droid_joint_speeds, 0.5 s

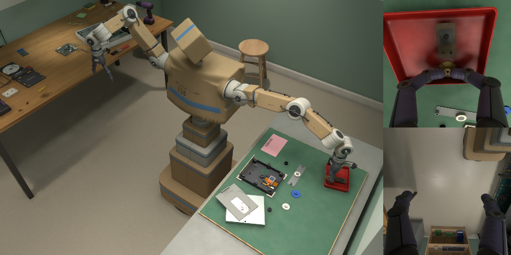R joints -3 146 9 96 -78 55 21, 309 -468 268, 0 0 -100, 0 100 0, 126, tips 0 -74 146, 0 74 147. L joints 11 106 -77 43 -40 58 -105, 34 808 26, 0 -1 -100, 96 29 0, 7, tips 0 13 130, 0 -11 130. Torso joints 391. Base. Camera 1236 888 1386, -56 -44 -70, -60 80 -2

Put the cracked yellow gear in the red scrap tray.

[0.00, 0.00, 0.00, 0.00, 0.00, 0.00, 0.00, 0.00, 0.000, 0.000, 0.000, 0.000, 0.000, 0.000, 0.00, 0.00, 0.00, 0.00, 0.00, 0.00, 0.00, 0.85, 0.000, 0.014, 0.003, 0.000, -0.018, 0.003, 0.000, 0.000, 0.000, 0.000]
